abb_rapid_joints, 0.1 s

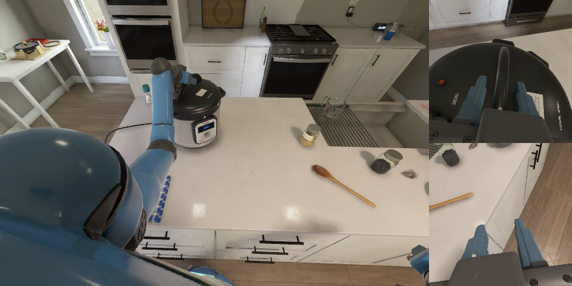R joints 26 -2 137 0 -85 0, 481 -405 1144, 69 -32 -65, -42 -91 0, 40. L joints 36 49 78 24 -79 -25, 721 571 1269, 79 8 -60, 9 -100 -1, 40. Torso joints 791. Base. Head 32 48. Camera 98 42 1715, 57 35 -75, 53 -85 0
T_ROB_R: MoveAbsJ [25.6,-2.5,137.3,0.5,-85.1,-0.2], vmax, fine, tool0;
T_ROB_R: g_MoveTo 40.4;
T_ROB_L: MoveAbsJ [36.1,48.6,78.4,24.2,-79.2,-25.0], vmax, fine, tool0;
T_ROB_L: g_MoveTo 40.3;
Set_torso [791.0];
Set_base [0.0,0.0,0.0];
Set_head [32.0,48.1];

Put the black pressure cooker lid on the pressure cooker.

T_ROB_R: MoveAbsJ [25.8,-2.5,137.4,0.7,-85.1,-0.4], vmax, fine, tool0;
T_ROB_L: MoveAbsJ [37.6,50.2,75.8,29.7,-81.3,-31.6], vmax, fine, tool0;
T_ROB_L: g_MoveTo 30.3;
Set_base [0.0,0.1,0.0];
